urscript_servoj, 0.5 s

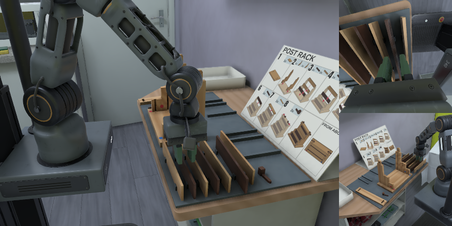R joints 24 14 122 0 44 60, 398 -151 79, 0 0 -100, -99 -12 0, 22. Torso joints 406. Base. Camera 307 -706 457, 9 90 -42, 99 -11 -2
servoj([0.4170, 0.2462, 2.1320, -0.0056, 0.7630, 1.0421])
rq_move(194)
set_torso([0.406])
set_base([0.000, 0.000, 0.0000])

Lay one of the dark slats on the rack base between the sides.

servoj([0.4184, 0.3187, 2.1498, 0.0074, 0.6728, 1.0221])
set_base([0.000, 0.000, 0.0002])
